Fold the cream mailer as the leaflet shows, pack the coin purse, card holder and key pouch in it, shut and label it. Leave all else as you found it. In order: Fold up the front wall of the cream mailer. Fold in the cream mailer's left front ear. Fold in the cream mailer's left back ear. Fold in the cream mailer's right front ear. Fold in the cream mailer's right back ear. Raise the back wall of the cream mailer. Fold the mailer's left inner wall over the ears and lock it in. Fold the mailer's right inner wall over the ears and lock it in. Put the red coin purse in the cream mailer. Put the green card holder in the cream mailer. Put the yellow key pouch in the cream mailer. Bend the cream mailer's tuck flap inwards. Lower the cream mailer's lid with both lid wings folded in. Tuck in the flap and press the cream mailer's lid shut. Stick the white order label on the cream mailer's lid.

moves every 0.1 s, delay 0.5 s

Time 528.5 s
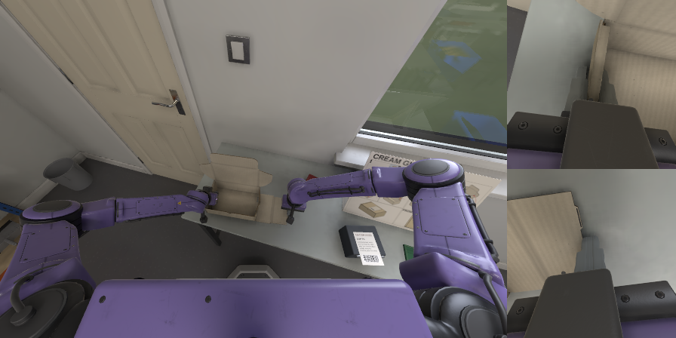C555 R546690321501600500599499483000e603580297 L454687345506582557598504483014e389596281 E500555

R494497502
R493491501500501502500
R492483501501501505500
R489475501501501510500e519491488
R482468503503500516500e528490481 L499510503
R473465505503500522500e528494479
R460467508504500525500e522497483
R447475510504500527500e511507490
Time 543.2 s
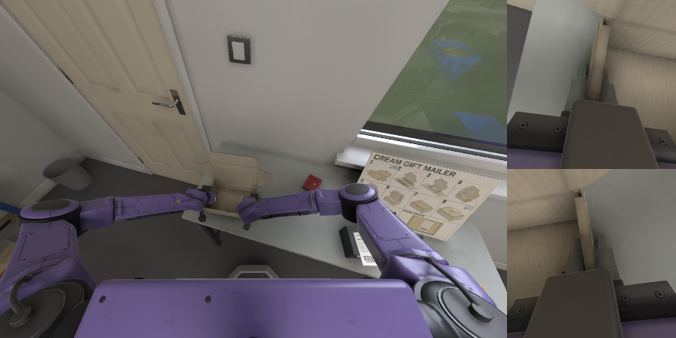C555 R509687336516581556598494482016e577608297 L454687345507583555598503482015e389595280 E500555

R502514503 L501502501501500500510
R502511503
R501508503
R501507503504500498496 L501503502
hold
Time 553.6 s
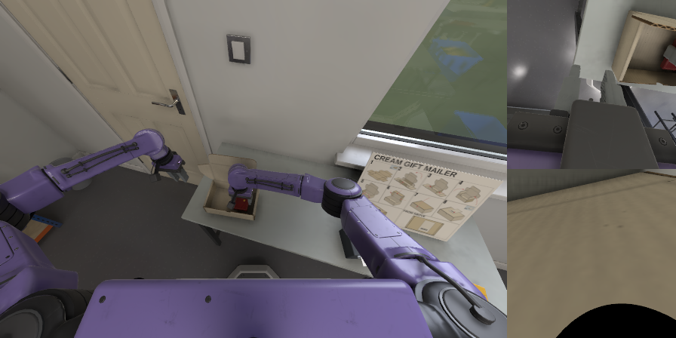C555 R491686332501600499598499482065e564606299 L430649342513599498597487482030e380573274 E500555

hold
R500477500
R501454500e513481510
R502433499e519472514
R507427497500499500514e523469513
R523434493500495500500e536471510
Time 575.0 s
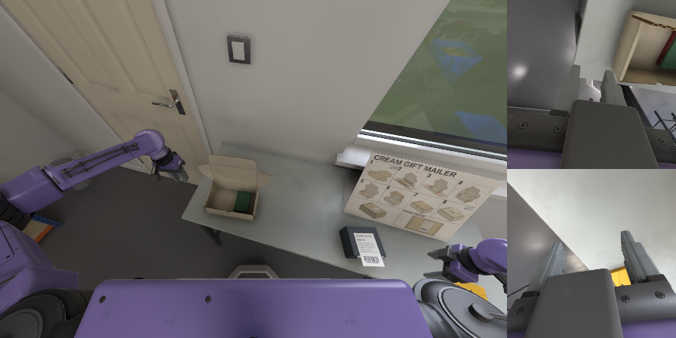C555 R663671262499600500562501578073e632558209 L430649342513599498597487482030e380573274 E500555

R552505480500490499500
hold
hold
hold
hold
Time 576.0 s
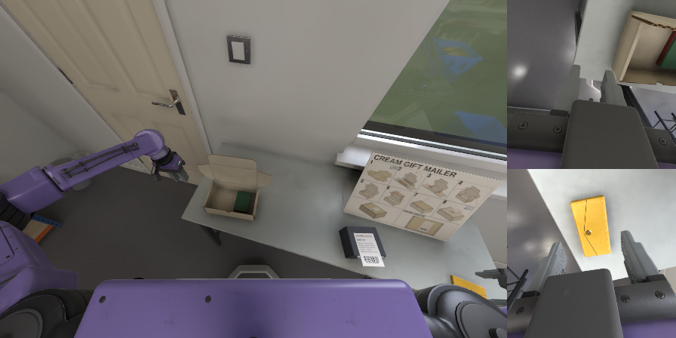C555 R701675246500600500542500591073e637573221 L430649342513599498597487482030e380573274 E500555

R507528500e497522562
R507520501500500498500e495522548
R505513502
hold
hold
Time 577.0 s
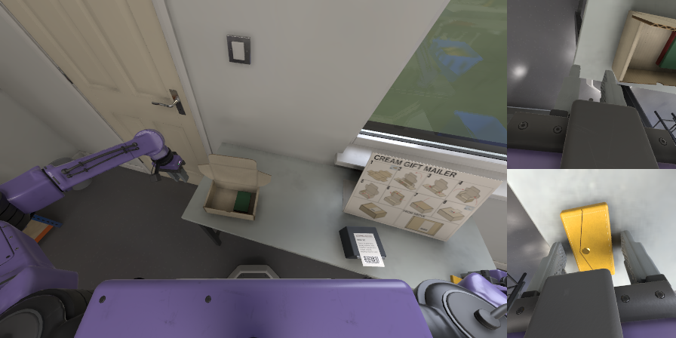C555 R702690246499600500542501591073e637582244 L430649342513599498597487482030e380573274 E500555

hold
R500500500
hold
R500495500
R500489500
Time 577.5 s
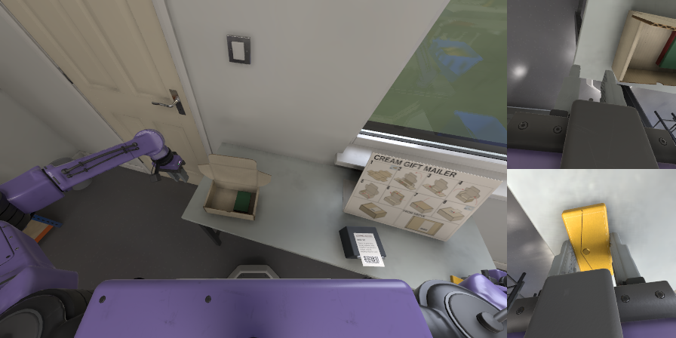C555 R702690246500600500542500591045e637581244 L430649342513599498597487482030e380573274 E500555

R499483500500500501500e504484467
R497481500e503486452
R497477499e500489445
R500471499e498490449
R503465499
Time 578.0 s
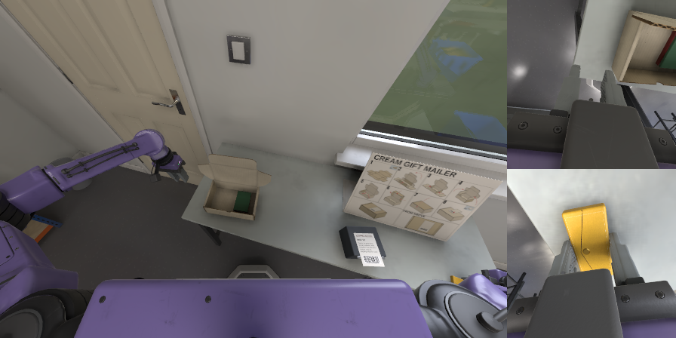C555 R702689246500600500542500591045e637581244 L430649342513599498597487482030e380573274 E500555

R504468499
hold
R502488500500500499500
hold
hold
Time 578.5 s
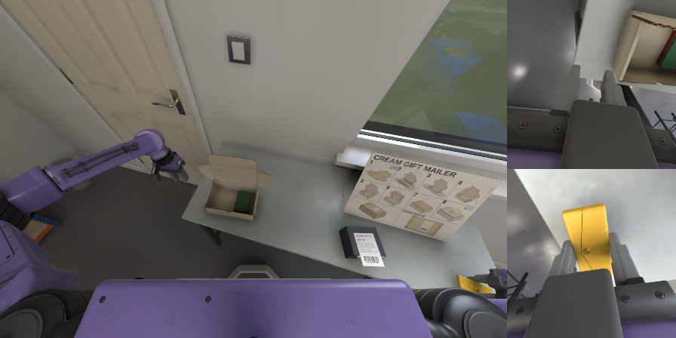C555 R701680246499600500542501591044e637576226 L430649342513599498597487482030e380573274 E500555

R500500500
hold
R486499505500502500500
R466497513500506500500
R447494520500509500500
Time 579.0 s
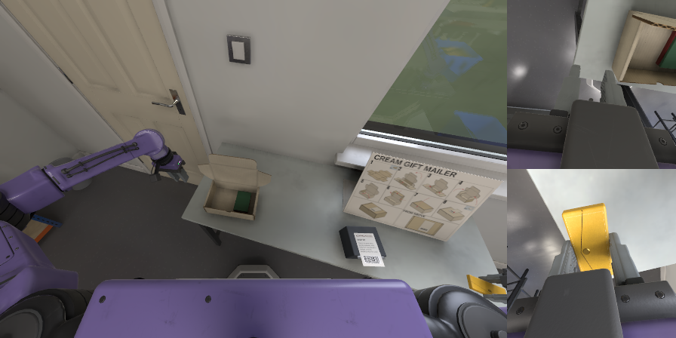C555 R702674246500600500542500591044e637573221 L430649342513599498597487482030e380573274 E500555

R436491526500511500500
R431489528500512500500
R429490529501512500500
R428491529501513500500
R427492529500513500500
R427492528500513501500
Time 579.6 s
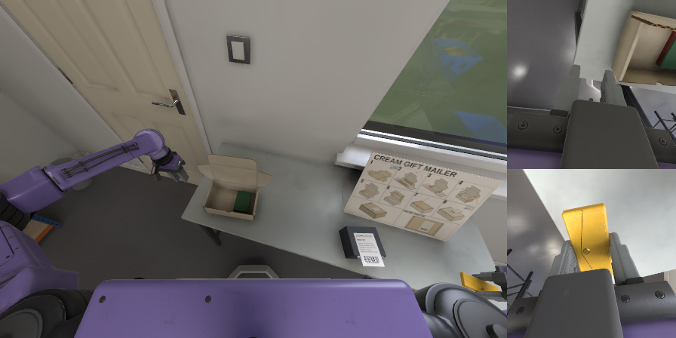C555 R695674249500600500546501589044e635570216 L430649342513599498597487482030e380573274 E500555

R427492528500513501500
R427492528500513501500
R428492528500513501500
R428492528500513501500
R428492528500513501500
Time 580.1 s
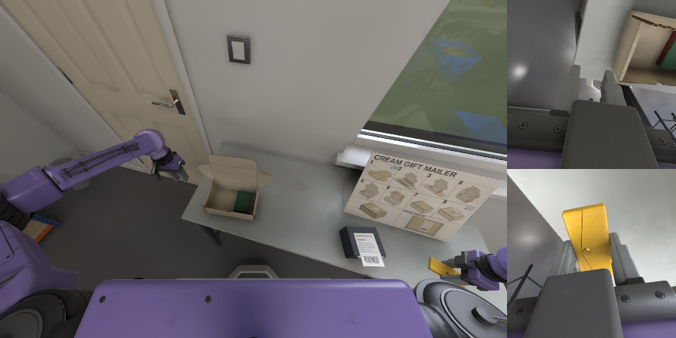C555 R666671261501600500561500579044e632558209 L430649342513599498597487482030e380573274 E500555

R428492528500513500500
R428492528500513500500
R428491528500513500500
R428491528501513500500
R428492528501513500500
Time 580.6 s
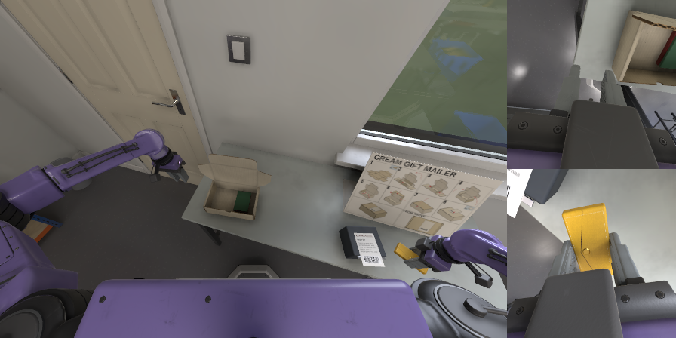C555 R642668270500600500572500569044e632555211 L430649342513599498597487482030e380573274 E500555

R428493528501513500500
R428494528500513501500
R428495528500513501500
R428496528500513501500
R428496528500513500500
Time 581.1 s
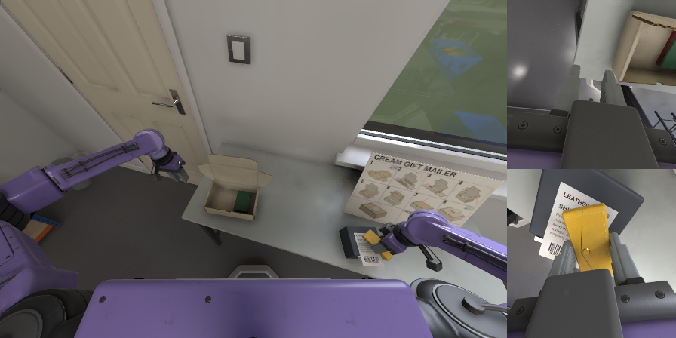C555 R615665281500600500583500556044e635558218 L430649342513599498597487482030e380573274 E500555

R428497528500513500500
R428497529501513500500
R428498528501513500500e475539569
R428497528501513501500e467538567
R427497528500513501500e460535566
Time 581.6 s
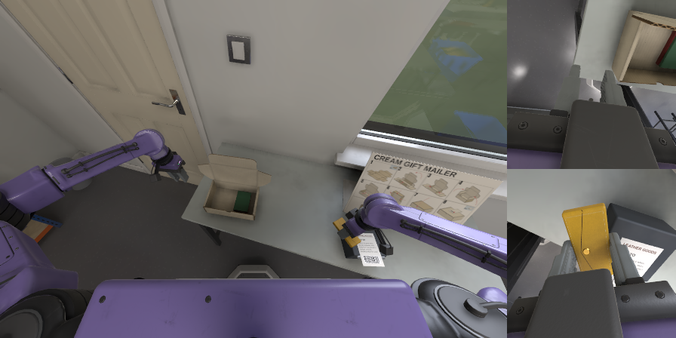C555 R589663292500600500591500542044e638570235 L430649342513599498597487482030e380573274 E500555

R427497527500513501500e454530564
R427497528500513500500e449525562
R427498527500513500500e444520558
R427498528501513500500e440517553
R427497527501513501500e439512547
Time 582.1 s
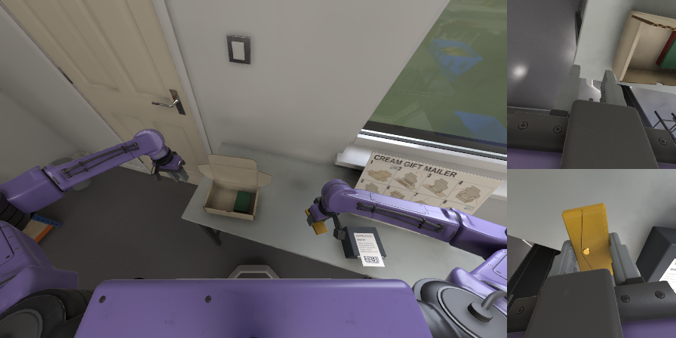C555 R562662302500600500596500527044e632585261 L430649342513599498597487482030e380573274 E500555

R428497528501513501500e435509542
R428497528501513501500e433506537
R428497528501513500500e430504532
R428498527500513501500e428502527
R432505527500512501500e430504519
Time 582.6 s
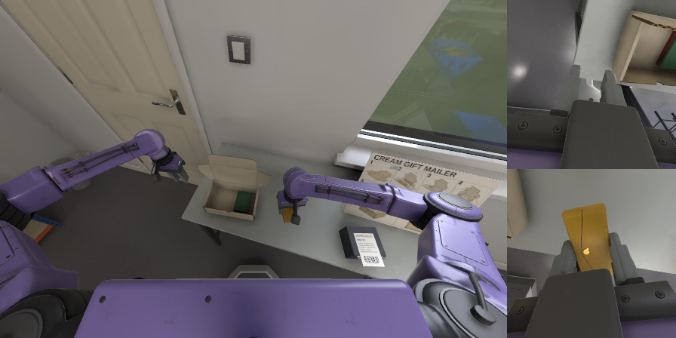C555 R532661314500600500600500508044e608596288 L430650342513599498597487482030e380573274 E500555

R440516526500511501500e435509510
R455534522501508501500e447516501
R473552515e462523493
R489558509e476526489
R498554504
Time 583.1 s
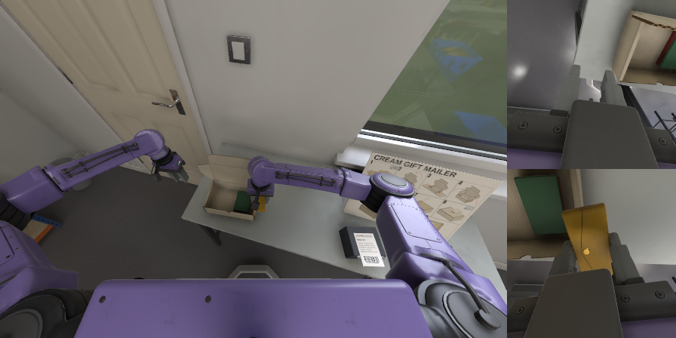C555 R508661324501600500600499493044e588598299 L430649342513599498597487482030e380573274 E500555

R501539502
R502524501501500501512
R502511501500500500500
hold
R501502500
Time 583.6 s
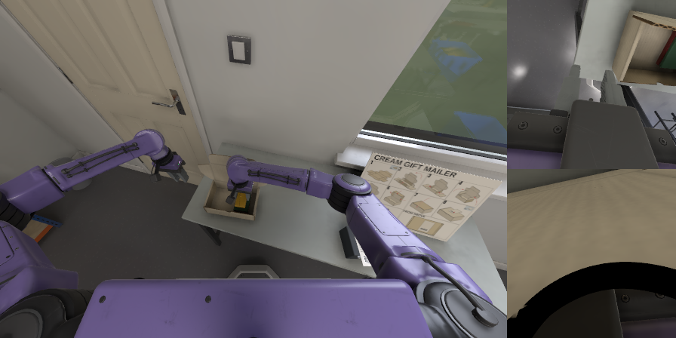C555 R491675331500600499598500482044e567605299 L430650342513599498597487482030e380573274 E500555

hold
hold
hold
R500496499 L503502499500500499471
R500476498e507492504 L517514496499500493500
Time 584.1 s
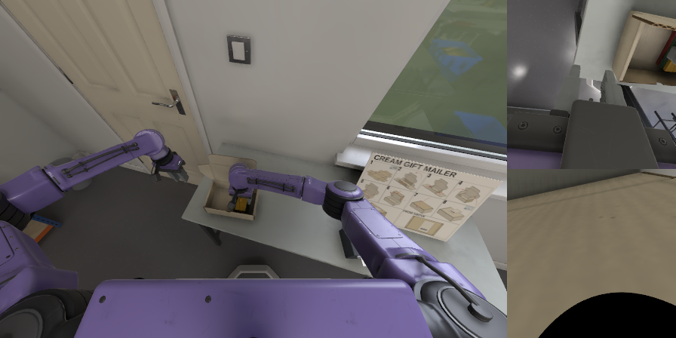C555 R492683332500600500598500482056e566607298 L430649342513599498597487482030e380573274 E500555

R500454498e511482509 L535528492497500487500
R498434499e512473513 L549540489496500481500
R497425500500500500460e509466516 L555546488496500479500
R493422503500500500460e502463516 L549548490497500481500
R491421506500500500460e497462515 L538548492498499486500
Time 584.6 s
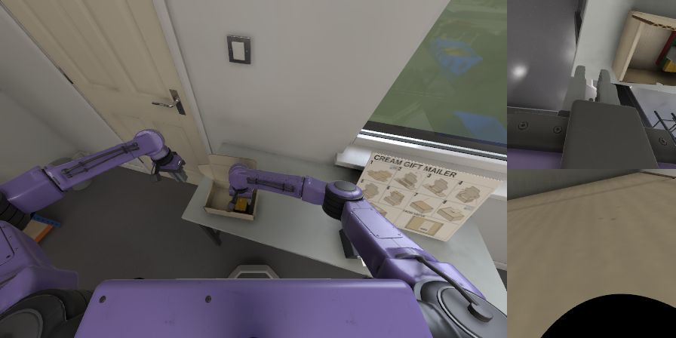C555 R492682332500600500598500483056e566607298 L430650342513599498597486482003e380573274 E500555

R488421509500500499484e490459514 L524542495499499491500
R487421510e485456513 L513534497
R486421512e485455510 L505522499
R488425517e482455508
R493438531e480464505
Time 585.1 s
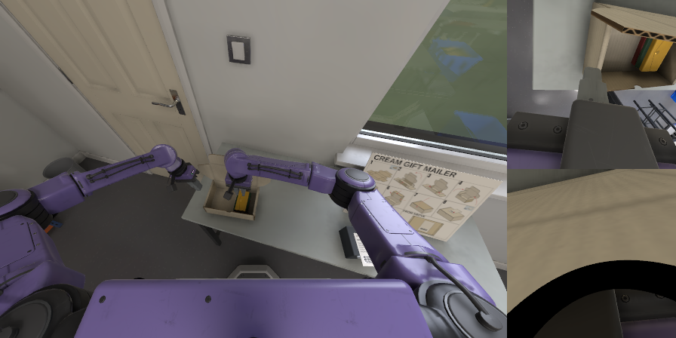C555 R490656332499600500598501482005e569595304 L448666338536593493591463483000e384582278 E500555

R499457546e478476502
R502482545
R503501534
R502509519
hold
